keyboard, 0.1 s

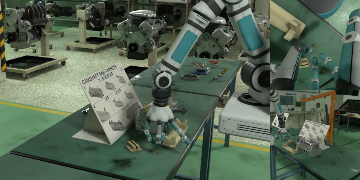R 111 614 1374, 0 100 0, -66 0 -75, 26, tips 0 -21 147, 113 -37 129, 12 17 147, -13 17 147, -111 -36 131. Base. Camera 674, 1 29 96, 100 -3 0

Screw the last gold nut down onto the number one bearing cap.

> d1 f9
